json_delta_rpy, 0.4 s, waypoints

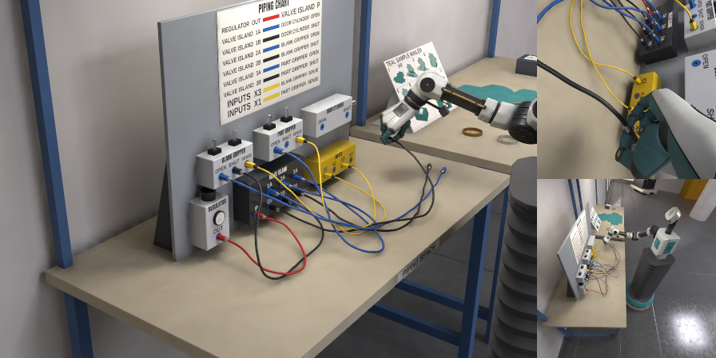R 522 -467 136, 25 -33 -91, 62 78 -12, 2, tips 18 35 105, 18 58 107, 7 45 63, -10 43 55, -22 42 51. Base. Camera 149 1696 963, 31 -86 -40, -94 -34 -1

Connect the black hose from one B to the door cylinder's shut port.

{"arm": {"position": {"x": 77.8, "y": 39.0, "z": 73.5}, "rotation": {"roll": 0.2, "pitch": -14.1, "yaw": 20.5}, "grip": 0.00, "thumb": {"thumb_x": 1.6, "thumb_y": 14.9, "thumb_z": -7.9}, "index": {"index_x": 3.8, "index_y": -15.6, "index_z": -10.4}, "middle": {"middle_x": 0.1, "middle_y": -0.7, "middle_z": -0.3}, "ring": {"ring_x": -0.1, "ring_y": -0.3, "ring_z": 0.0}, "little": {"little_x": 0.5, "little_y": -0.2, "little_z": 0.2}}, "base": {"forward": 0.1, "left": -0.3, "turn_left": 0.0}}
